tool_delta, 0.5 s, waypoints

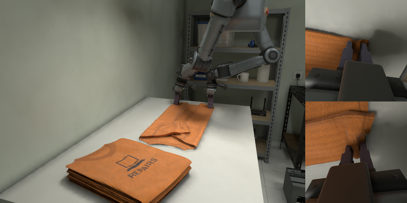R 378 442 1522, 0 100 0, 33 0 94, 19. L 163 440 1596, -19 98 7, 33 0 94, 19. Base. Camera 459, 0 26 97, 100 -1 0

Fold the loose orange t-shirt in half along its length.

R499490502500500499488 L499488504500500500487 B500500500
